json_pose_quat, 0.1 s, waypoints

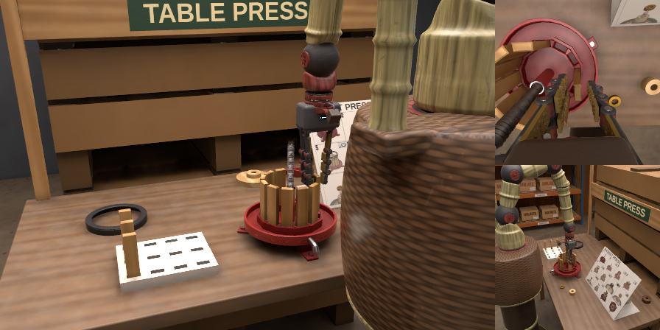R 425 38 145, 0 0 -100, -3 -100 0, 30. Base. Camera -479 544 526, 89 -33 -32, -35 -94 -2
{"arm": {"position": [0.425, 0.038, 0.145], "rotation": [0.002, -1.000, 0.017, -0.001], "gripper": 0.030}, "base": [0.000, 0.000, 0.000]}

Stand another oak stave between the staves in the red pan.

{"arm": {"position": [0.425, 0.038, 0.155], "rotation": [0.000, -1.000, 0.017, -0.004]}, "base": [0.001, 0.000, 0.000]}
